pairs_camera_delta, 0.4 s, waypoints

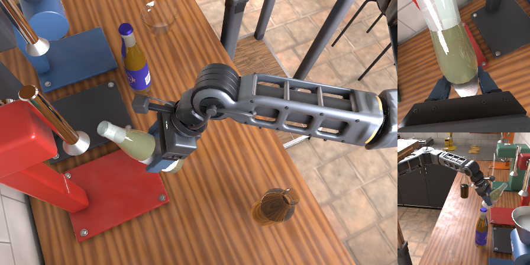R -96 42 621, -55 48 68, -16 -87 47, 60. Camera 706, 3 -40 -92

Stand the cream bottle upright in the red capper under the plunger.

position x=-60 y=+26 z=-15 rotation rx=-1.6 ry=-24.9 rz=+3.3 grip=-10
